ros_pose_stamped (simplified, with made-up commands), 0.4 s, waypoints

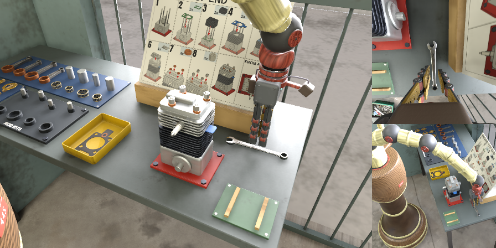R 765 152 53, 0 0 -100, 71 70 0, 24. Camera 403 -329 542, 24 75 -62, 95 -31 -1
pose: {position: {x: 0.7646, y: 0.1516, z: 0.0530}, orientation: {x: -0.386, y: -0.923, z: -0.002, w: 0.001}}
gripper: {position: 0.0236}

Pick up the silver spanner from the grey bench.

pose: {position: {x: 0.7631, y: 0.1523, z: 0.0181}, orientation: {x: -0.386, y: -0.922, z: -0.002, w: 0.000}}
